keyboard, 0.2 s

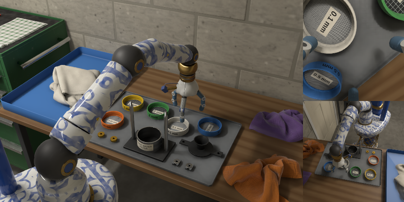R 117 849 1121, 0 100 0, 33 0 95, 110, tips 0 -63 147, 54 32 146, -54 31 146. Base. Camera 912, -2 58 81, 100 3 0

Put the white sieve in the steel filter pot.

> a2 r2 s4 q1
